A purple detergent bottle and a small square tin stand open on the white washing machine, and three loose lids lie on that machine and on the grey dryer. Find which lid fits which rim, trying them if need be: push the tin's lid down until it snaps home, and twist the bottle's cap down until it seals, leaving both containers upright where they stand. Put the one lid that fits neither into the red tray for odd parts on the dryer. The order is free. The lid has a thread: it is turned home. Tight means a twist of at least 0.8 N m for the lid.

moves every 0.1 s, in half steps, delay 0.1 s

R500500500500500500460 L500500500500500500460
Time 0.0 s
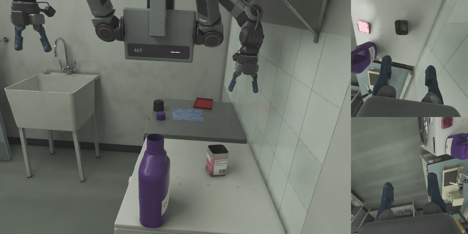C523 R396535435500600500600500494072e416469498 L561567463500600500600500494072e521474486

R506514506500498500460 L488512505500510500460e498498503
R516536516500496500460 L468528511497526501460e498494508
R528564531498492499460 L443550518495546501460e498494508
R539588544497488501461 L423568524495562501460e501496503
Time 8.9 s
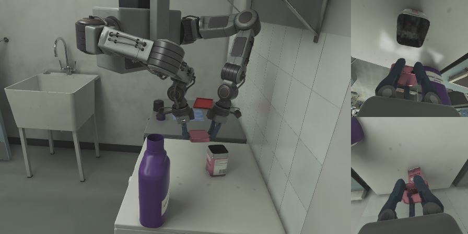C523 R516617468522597503488500599018e494533420 L541617471477597497512500401018e568512502

R600496519502492497500 L585498524499490502500e518500545
R581498515501492498500 L566498518499492502500e511500532
R552498510 L538498511e506504517
hold
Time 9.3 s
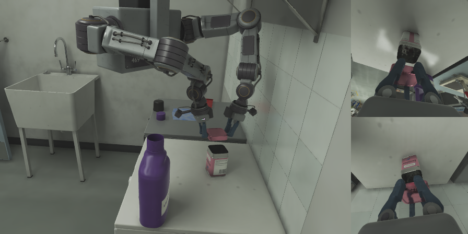C523 R534616471522597505481500598018e497532428 L559616476476597495519500402018e572511511

hold
hold
R506512501503502499500 L493516496504500505500
R507528500507502504500 L494534494507502509500
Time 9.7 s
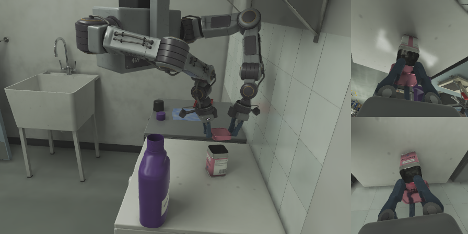C523 R536616471523597505481500598018e497532428 L561616476477597495519500402018e572511511

R508544498508502510500 L495552493509502512500
R509548496510502511500 L495558493508502514500
R508544498508502510500 L494554494508502514500
R505536499508500507500 L493544496507502511500
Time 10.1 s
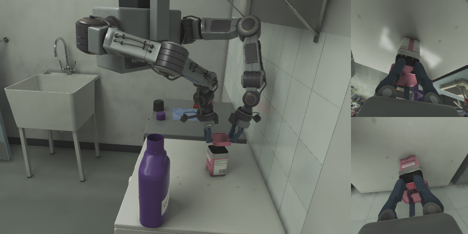C523 R536623471517598509482494598018e497536429 L561624476471596500518506402018e571519506

R506528501504500505500 L492532498
R505522503e495528509 L492524498501500505500
R505514503 L491516499
R502508504 L488508500
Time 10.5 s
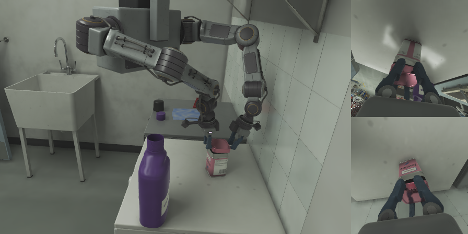C523 R537629471513598512483490598018e496542431 L562631475467594504517510402018e570526503

R500502504 L486502501
R496502507499500495500 L485500503498500499500
R499506506494500490500 L486500501494500494500
R501512505492500486500 L488502500491500488500
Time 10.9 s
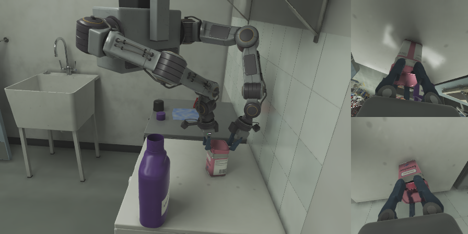C523 R536630471513598512483491598018e496542431 L561632476467594503518510402018e570526503

R505518503490500485500e494520503 L491506499489500487500
R506520501492500486500e492526502 L492512498490500489500
R506520501494500490500e490526501 L493516496494502494500
R507518500e493522505 L493518496
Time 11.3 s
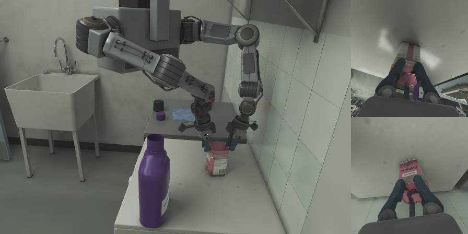C523 R535633471521598506482498598018e495546431 L560633476475597497518502402018e570526505

R507512500
L492506498
R506502501 L492502498499500502500
hold
